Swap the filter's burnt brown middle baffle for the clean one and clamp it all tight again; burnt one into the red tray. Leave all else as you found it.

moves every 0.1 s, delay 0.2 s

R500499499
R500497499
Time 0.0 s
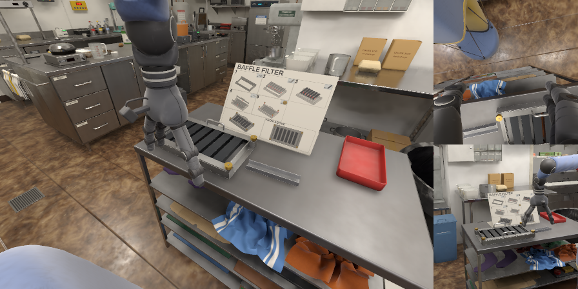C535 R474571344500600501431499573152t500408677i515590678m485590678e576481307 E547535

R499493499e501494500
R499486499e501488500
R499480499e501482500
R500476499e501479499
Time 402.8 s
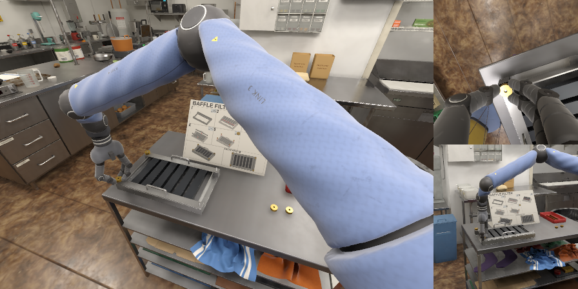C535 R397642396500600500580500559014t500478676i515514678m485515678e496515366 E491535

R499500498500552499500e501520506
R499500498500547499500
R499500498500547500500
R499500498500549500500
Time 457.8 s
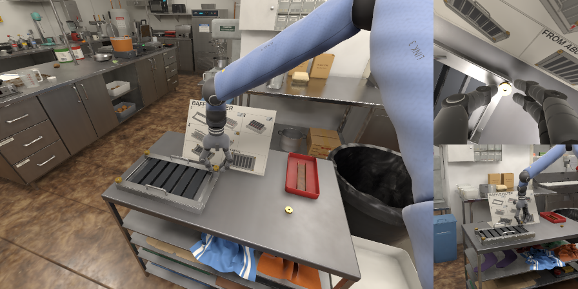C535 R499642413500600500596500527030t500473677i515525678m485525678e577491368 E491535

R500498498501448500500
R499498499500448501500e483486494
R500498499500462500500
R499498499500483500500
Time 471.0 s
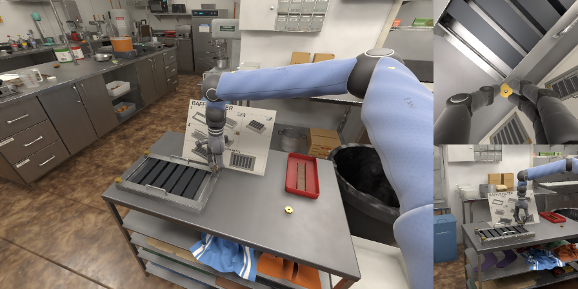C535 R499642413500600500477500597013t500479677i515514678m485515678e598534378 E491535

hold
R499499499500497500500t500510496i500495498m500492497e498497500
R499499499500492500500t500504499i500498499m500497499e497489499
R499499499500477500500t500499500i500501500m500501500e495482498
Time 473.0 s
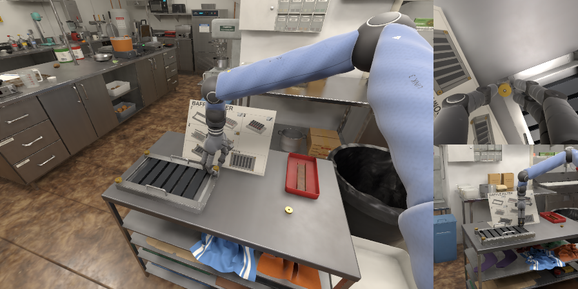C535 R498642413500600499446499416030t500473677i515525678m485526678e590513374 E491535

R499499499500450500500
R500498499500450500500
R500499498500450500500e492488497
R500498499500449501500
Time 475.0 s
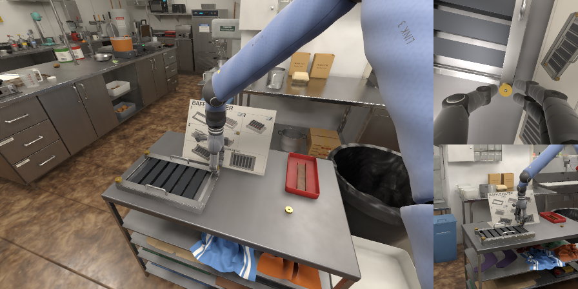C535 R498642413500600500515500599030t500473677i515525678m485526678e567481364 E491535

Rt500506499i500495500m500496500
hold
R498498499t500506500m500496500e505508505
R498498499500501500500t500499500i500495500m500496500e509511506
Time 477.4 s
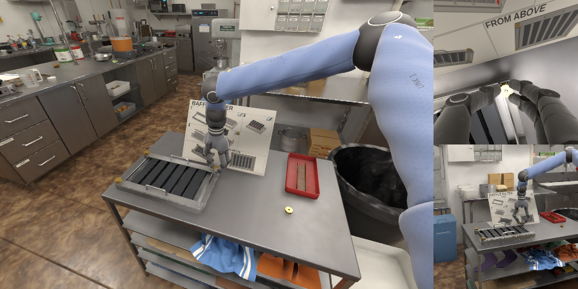C535 R499642413500600500568500426013t500479676i515514677m485516677e593516375 E491535

R499499498499550500500e503514503
R498499498499551500500
R498499498499551499500
R498499498500552499500e503514503
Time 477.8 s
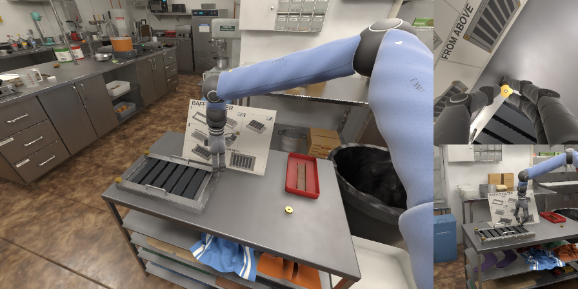C535 R499642414500600500512500401013t500479676i515514677m485516677e594519375 E491535

R498499498500551500500
R497499498500550500500
R498499498500552500500e501514503
R497499499500552500500
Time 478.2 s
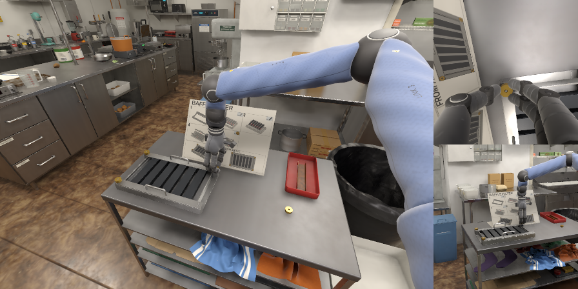C535 R499642413500600500435500424013t500479676i515514677m485516677e596526376 E491535

R497499499500551500500
R497499499499550500500e502513502
R498499499499551500500
R497499499500552500500
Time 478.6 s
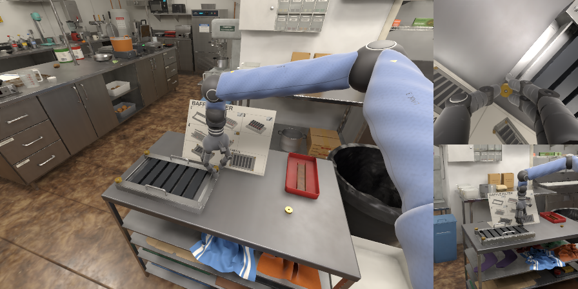C535 R499642413500600500401500487013t500479676i515514677m485516677e597530377 E491535

R498499499500552500500e503512501
R498499499500550500500e499499500
R498499499500548500500e496494500
R498499499500547500500t500511496i500494498m500494498
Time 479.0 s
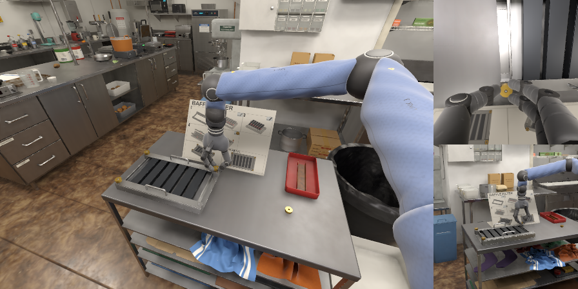C535 R499642413500600500414500551013t500479676i515514677m485516677e598534378 E491535

R499499499500549500500e501508501
R499499499500549500500
R498499499500534500500
R499499499500515500500
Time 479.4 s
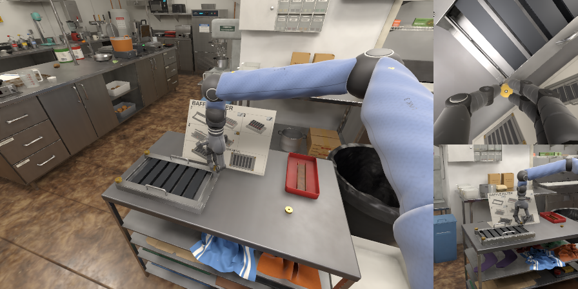C535 R499642413500600500476500597013t500479676i515514677m485516677e598534378 E491535

hold
hold
R499499499500497500500t500509497i500494498m500495498e497495500
R499499499500492500500t500504499i500498499m500498499e495486499
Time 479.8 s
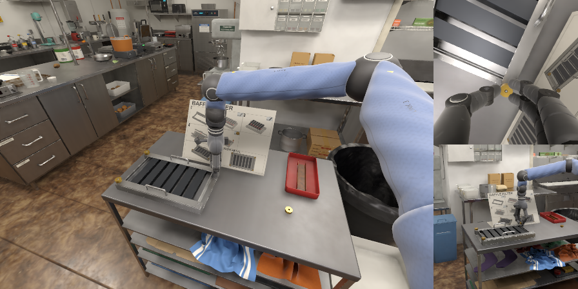C535 R499642413500600500497500600013t500479676i515514677m485516677e598535378 E491535

R499499499501477500500t500499500i500501500m500501500e494480498
R499499499501462500500t500498500i500502500m500502500
R499499499500453500500t500497500i500503500m500503500e495488499
R499499499500450500500t500496500i500504500m500504500
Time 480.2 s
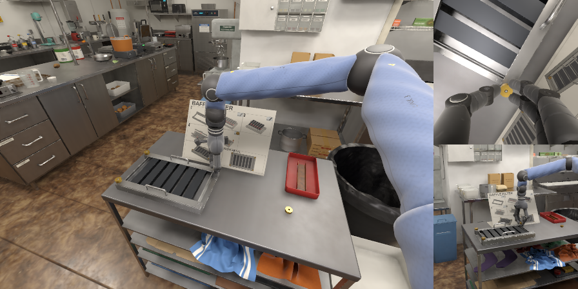C535 R499642413500600500475500597016t500478676i515515677m485517677e596528377 E491535

R499498499500449500500t500495500i500509500m500507500e497487498
R499498499500449501500t500495500
R499498499500449500500t500498500
R499499499500449500500t500501501m500502501e494490499
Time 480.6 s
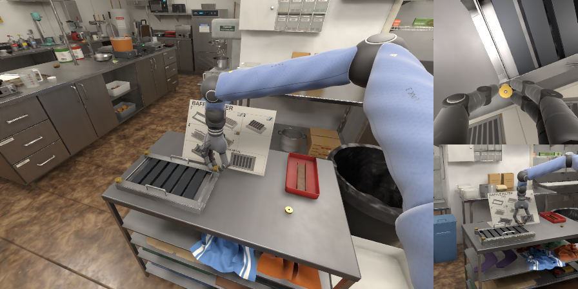C535 R499642413500600500417500556027t500473676i515521677m485523677e595523376 E491535

R499498499500449500500t500502500
R499498499500449501500e495488498
R499499498500450501500
R499498499501453500500e498495499
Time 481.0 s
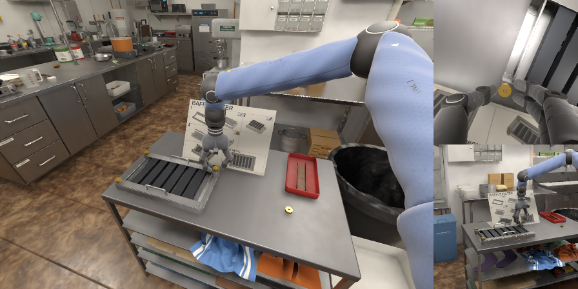C535 R499642413500600500400500494031t500472677i515525678m485526678e593519376 E491535

R499499498501455500500
R499499499500453500500
R499498499500450500500
R498498499500449500500e493487498
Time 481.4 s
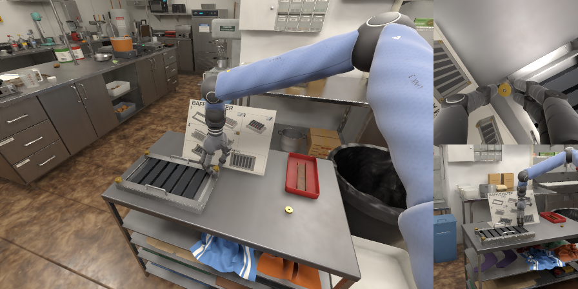C535 R498642413500600500433500426030t500473676i515525678m485526678e591514375 E491535

R499498498500450500500
R499498498500450500500e493486497
R500498499500450501500
R500498499500449501500e492486496
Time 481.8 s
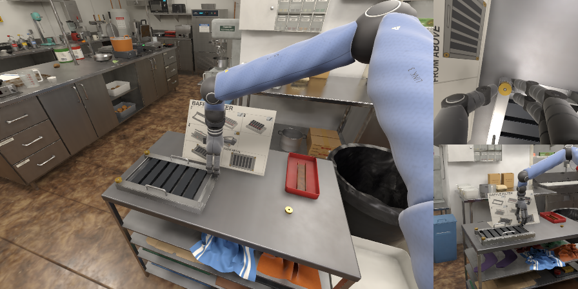C535 R498642413500600500500500400030t500473676i515525678m485526678e588508374 E491535

R500498499501449501500
R499498499501449500500
R499498499500449500500e489486497
R499499499500449500500
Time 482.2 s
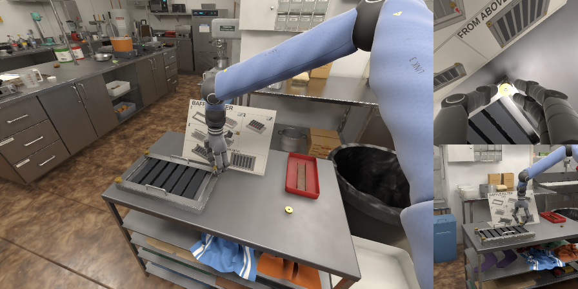C535 R498642413500600500560500420030t500473676i515525678m485526678e586503372 E491535

R500499499500450501500
R500498499500455501500e490486495
R500498499500474500500
R499498499501491500500
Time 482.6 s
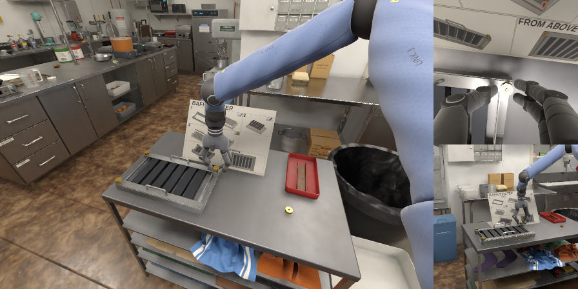C535 R498642413500600499600500490030t500473676i515525678m485526678e580495370 E491535

hold
hold
Rt500504501i500496501m500494500e504510504
R499499499500501500500
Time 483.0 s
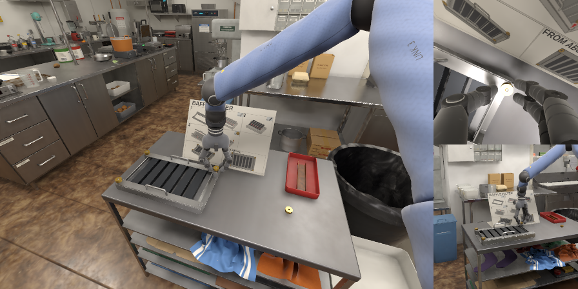C535 R498642413500600500600500506030t500473676i515525678m485526678e579494369 E491535

Rt500505500i500496500m500494500
R499498500500501500500t500506500i500494500m500494500e503505502
R499498499500502500500t500506500i500494500m500494500e501507503
R500498499500503499500t500501500m500494500
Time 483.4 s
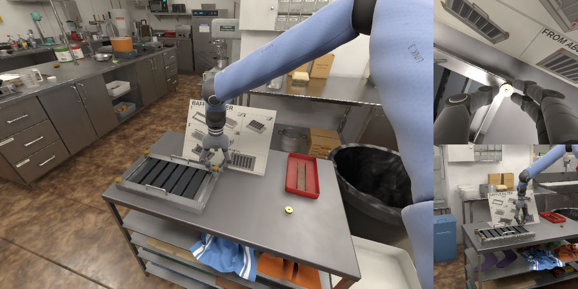C535 R498642413500600500600500505021t500477677i515522678m485520678e581496370 E491535

R500498499500505499500t500505497i500497498m500496498
R499499499500510500500t500513494i500492496m500491496
R499499499500522500500t500520491i500488494m500487494
R500498499500534500500t500521491i500486494m500486494
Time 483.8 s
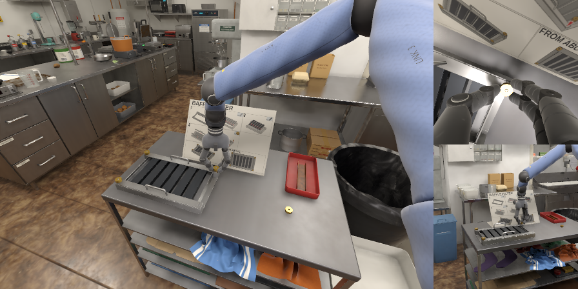C535 R498642413500600500600500499017t500478677i515519678m485517679e581497370 E491535

R500498499500544500500i500487495e509515505
R500498499500549499500
R500498498500551499500t500519492
R500498498500552499500e510519505
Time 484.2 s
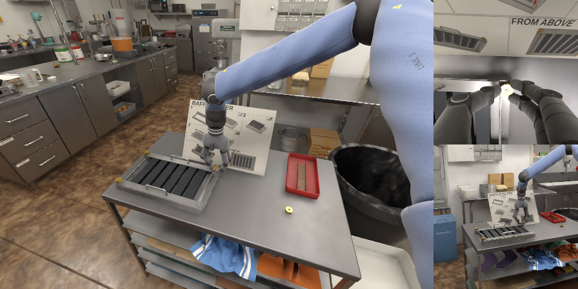C535 R498642413500600500586500449014t500480676i515518677m485516678e585502372 E491535

R500498498500552500500
R500498497500553500500e508517504
R500498497500552499500
R499498497500552499500
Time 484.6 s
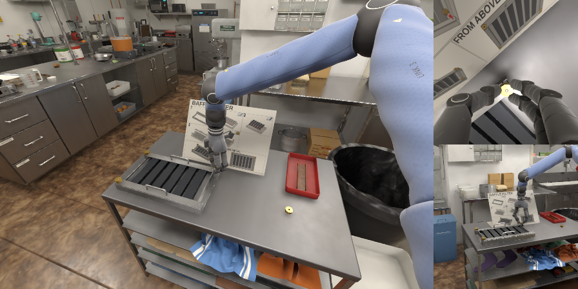C535 R499642413500600500537500407014t500480676i515517677m485516678e589508373 E491535

R499498497500551500500e507517504
R499498497500552500500
R499498497499552500500
R499498497499551500500e504515503
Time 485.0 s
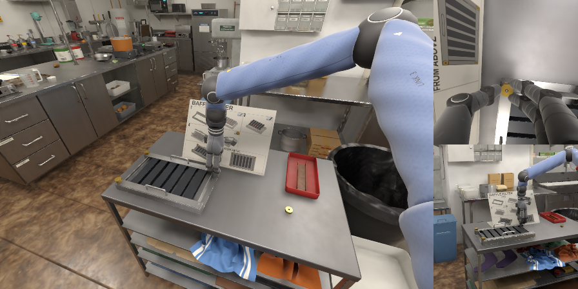C535 R499642414500600500463500407013t500480676i515517677m485516678e592514374 E491535

R498498497500551499500
R498498497500550499500
R498498498500550500500e504516503
R498498498500550500500
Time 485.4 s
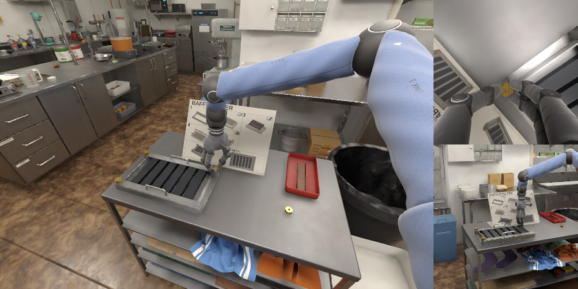C535 R499642413500600500406500465013t500480676i515517677m485516678e595521376 E491535

R497498498500550500500e501514503
R497498498500549500500
R497498499500549500500e502512502
R497498499500549500500
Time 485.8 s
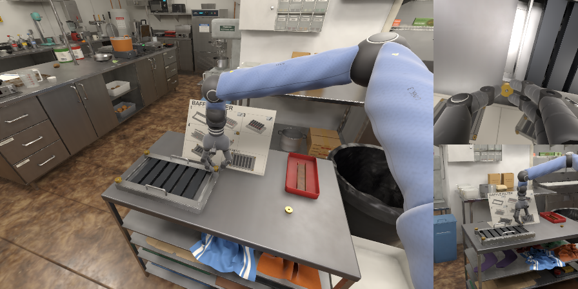C535 R499642413500600500407500536013t500480676i515517677m485516678e596527377 E491535

R497498499500550500500
R497498500500549500500e502512502
R497498500500549500500
R498498500500540500500
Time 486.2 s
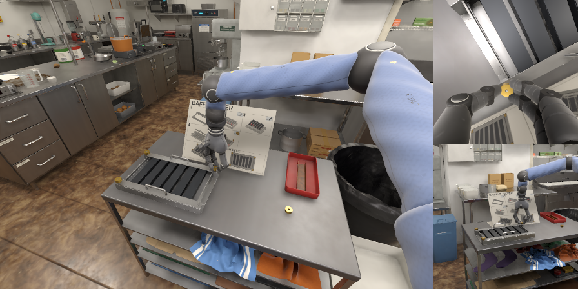C535 R499642413500600500453500588013t500480676i515516677m485516678e597531377 E491535

R498498500500522500500
Ri500490497
hold
hold
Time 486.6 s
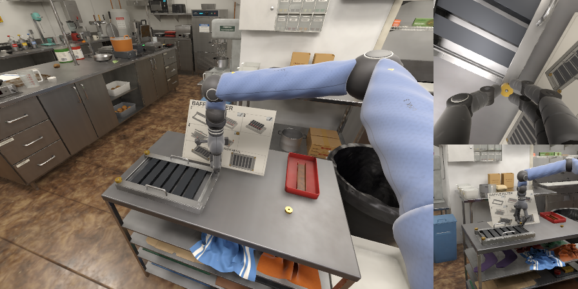C535 R499642413500600500498500600014t500480676i515516677m485516678e598534378 E491535

Rt500511496i500494498m500492497e498497500
Rt500501500i500499500m500499500e498492499
Rt500499500i500501500m500501500
Rt500498500i500503500m500503500
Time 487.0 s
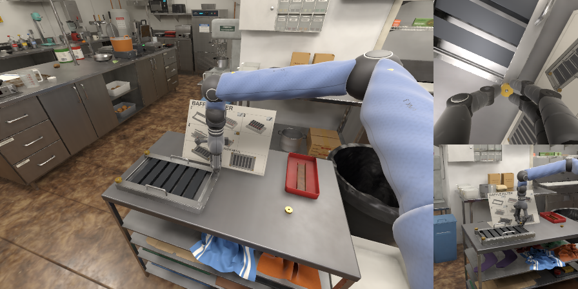C535 R499642413500600500497500600014t500480676i515516677m485516678e598533378 E491535

R499498499t500498500i500504500m500504500
Rt500495499i500508500m500508500
Rt500495499i500507500
hold
